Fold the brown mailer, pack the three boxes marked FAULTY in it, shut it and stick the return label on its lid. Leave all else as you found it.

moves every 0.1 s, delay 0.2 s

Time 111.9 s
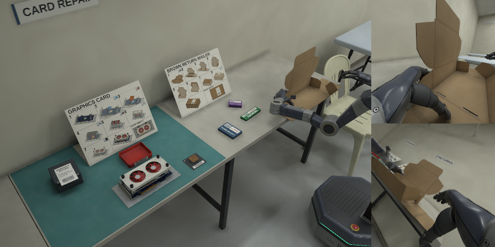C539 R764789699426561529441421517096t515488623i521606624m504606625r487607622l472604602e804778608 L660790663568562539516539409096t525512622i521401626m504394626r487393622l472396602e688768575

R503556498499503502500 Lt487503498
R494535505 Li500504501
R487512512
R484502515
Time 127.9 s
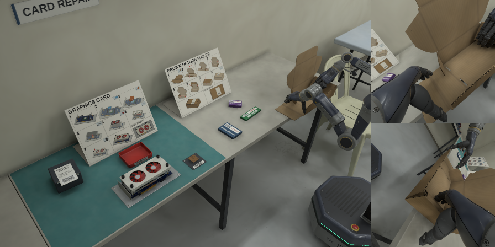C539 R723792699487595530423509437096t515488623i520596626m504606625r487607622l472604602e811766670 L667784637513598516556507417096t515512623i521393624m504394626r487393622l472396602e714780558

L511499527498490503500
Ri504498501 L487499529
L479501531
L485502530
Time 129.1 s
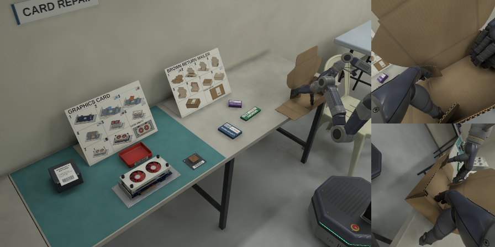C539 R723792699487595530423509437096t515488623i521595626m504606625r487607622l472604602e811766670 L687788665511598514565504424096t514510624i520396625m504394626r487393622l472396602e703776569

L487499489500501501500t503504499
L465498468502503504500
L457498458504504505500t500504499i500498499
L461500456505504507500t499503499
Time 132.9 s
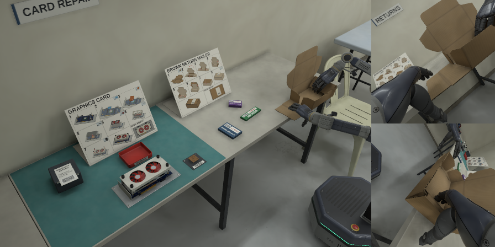C539 R723792699487595530423509437096t515488623i521596626m504606625r487607622l472604602e811766670 L665792625483584551538553424096t515513623i521394624m504394626r487393622l472396602e752776553

hold
hold
Ri504499501
hold
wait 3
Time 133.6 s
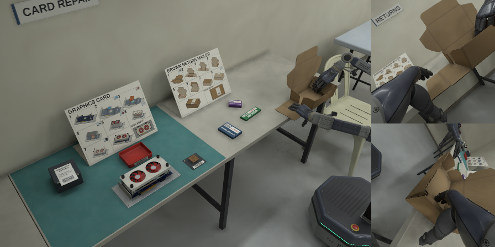C539 R723792699487595530423509437096t515488623i521595627m504606625r487607622l472604602e811766670 L665792625482584551538553424096t515513623i521394624m504394626r487393622l472396602e752776553

Ri504500500
hold
Ri504501499
hold
Ri504500500
Ri504498501
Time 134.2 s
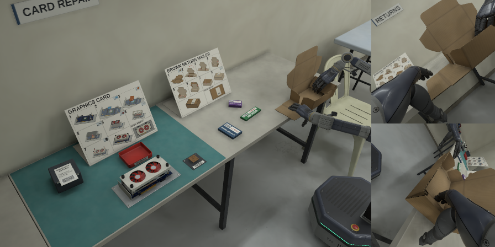C539 R723792699487595530423509437096t515488623i521596626m504606625r487607622l472604602e811766670 L665792625482584551538553424096t515513623i521394624m504394626r487393622l472396602e752776553

hold
Ri504497501
hold
Ri503497501
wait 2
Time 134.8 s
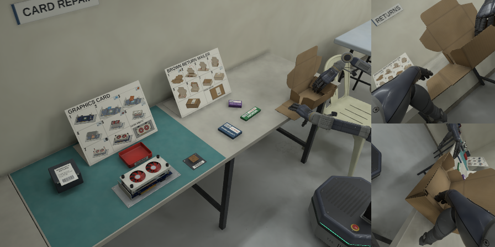C539 R723792699487595530423509437096t515488623i521595626m504606625r487607622l472604602e811766670 L665792625483584551538553424096t515513623i521394624m504394626r487393622l472396602e752776553

Ri504498501 L505505491506503503500
L511512479515506507500
Ri504500500 L514518471520507510500
Ri504501499 L513524468523507512500
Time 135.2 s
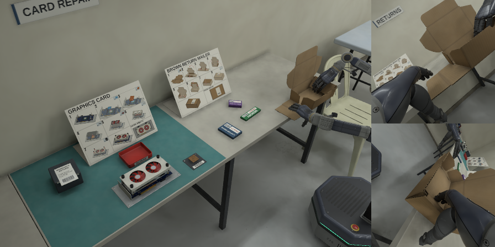C539 R723792699487595530423509437096t515488623i521595627m504606625r487607622l472604602e811766670 L665793624482582554535557425096t515513623i521394624m504394626r487393622l472396602e753775553

L511533472521506511500
Ri504501500 L506545484512503506500
Ri504500501 L501546498504501502500
L494526509
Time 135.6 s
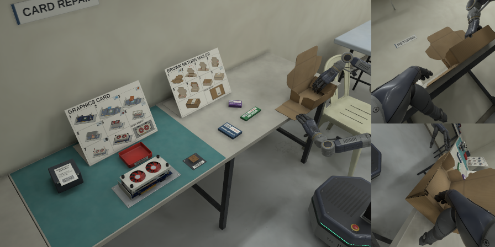C539 R723792699487595530423509437096t515488623i521596626m504606625r487607622l472604602e811766670 L671803612477558579517582445096t515513623i521394624m504394626r487393622l472396602e756774556

Ri504499500 L488507516
Ri504499500 L487501518
Ri504500500 L489495515499501500500
Ri504499501 L493481507499502500500
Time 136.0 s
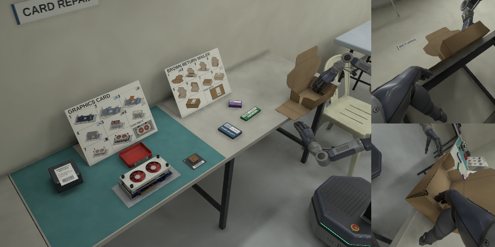C539 R723792699487595530423509437096t515488623i521596626m504606625r487607622l472604602e811766670 L669815615476554581515584448096t515513623i521394624m504394626r487393622l472396602e749777557

L496469501498506500500
L495465498497513499500
Ri504499500 L494465499495518499500m500499499
Ri504499500 L496466502493518499500
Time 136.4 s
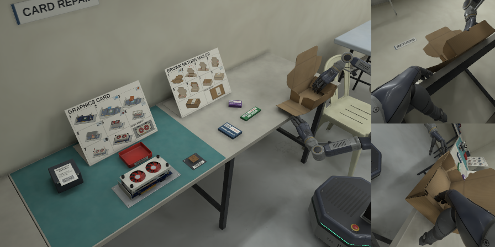C539 R723792699487595530423509437096t515488623i521595627m504606625r487607622l472604602e811766670 L665807619480556581512583446096t515513623i521394624m504394626r487393622l472396602e746778556

L501467505492514500500
Ri504500500 L507467508491510500500
L510467510491508500500
L511467510491507501500
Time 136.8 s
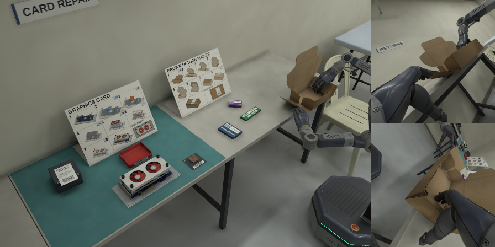C539 R723792699487595530423509437096t515488623i521595626m504606625r487607622l472604602e811766670 L665792619501564577499577436096t515513623i521395624m504394625r487393622l472396602e735780557

L512470513491507501500i500498499
Ri503499501 L514477520490505501500i500497499
L516482526489502501500
Ri503499501 L517484528489501502500i500497499
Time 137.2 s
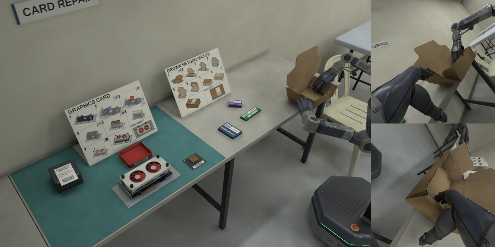C539 R723792699487595530423509437096t515488623i521596626m504606625r487607622l472604602e811766670 L670779624508575566490567426096t515513623i521396625m504393625r487393622l472396602e730780557

Ri503498500 L518486528489503502500
Ri504499500 L517491530487504503500
Ri504500500 L516496532485505503500
L515500533483507504500
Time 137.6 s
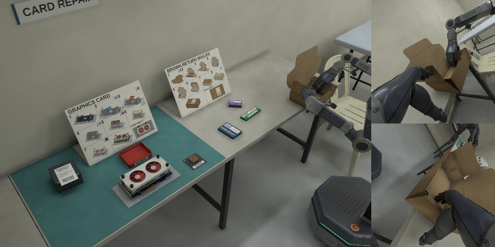C539 R723792699487595530423509437096t515488623i521595627m504606625r487607622l472604602e811766670 L678771637509587549484550415096t515513623i521394624m504393625r487393622l472396602e721780559

L513506532482510505500
L508513528482513506500i501499499e460487524
L501517522482516507500
L496517515483517508500i501500500
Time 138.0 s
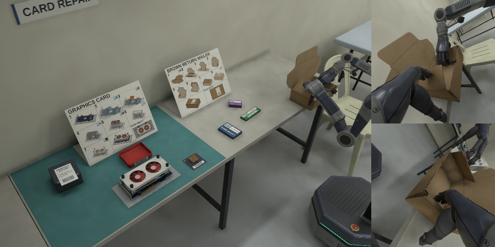C539 R723792699487595530423509437096t515488623i521595626m504606625r487607622l472604602e811766670 L684773650507597523470524408096t515513623i520394624m504394625r487393622l472396602e703776569

L494515510484518509500
L491513505484517510500m500500501
L490510502484516511500i500498499
L489508499484516513500
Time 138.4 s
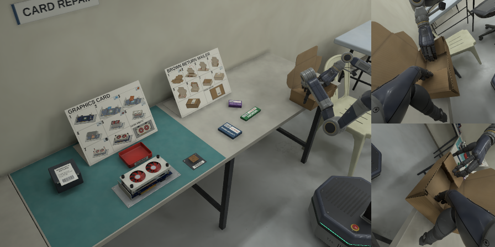C539 R723792699487595530423509437096t515488623i521596626m504606625r487607622l472604602e811766670 L682779655499600499448498415096t515513623i521396625m504393625r487393622l472396602e693770578

L489506497484514515500
L491503495483510516500i500497499
R504506502503501491500 L492502494486506515500m500502500
R513499509504503479500 L493501495493503508500i500497499
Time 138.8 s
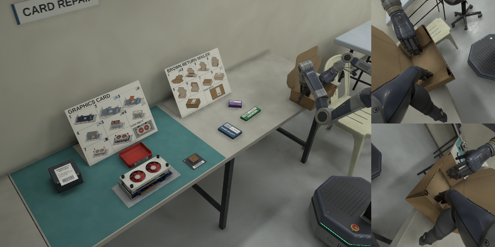C539 R723792699487595530423509437096t515488623i521596626m504606625r487607622l472604602e811766670 L676783654473593475433463436096t515513623i521396625m504393625r487393622l472396602e684760588

R519490514505506468500 L494502495
R519482516503507464500i504489503 L493503494
R515480515501506470500i502486503 L493503493i501502501m500506502
R512486512501504483500i499484504 L491503491i501504501
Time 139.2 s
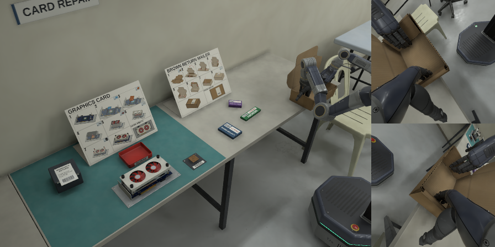C539 R728789702512594532425530441096t515488623i522606624m504608625r487607622l472604602e806758679 L674783653463587468434451443096t515513623i521391623m504390624r488392621l472396602e683759590

R510495512m500495502 L489504492i500505502m499509503r500504501
R505499514m500496501 L487504499i500507503m499511503r500505502
R502501516i498482505m500494502 L485505502i500509503m499513503r500507502
R503506512i497482505m500492502r501496501 L488510500i500511504m499515503r500508503
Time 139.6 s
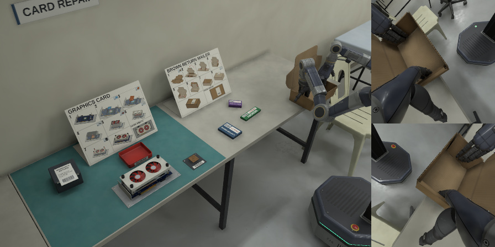C539 R732783707537588530433548444096t515488622i524609623m504611624r487609621l472605602e797748687 L672783652464588470433453443096t515513623i521387621m504386623r488388620l472396602e682758589

R504509507 L492514496i500511504m500516503r500509503
R505510505i497481505m501490502r501495501 L493516494i499511504m499515504
R503508503i497482505m501489502r501495501 L494516495m499514503r499507502
R497504499i496482505m501489502r501495501 L499511500i499510503m499514503
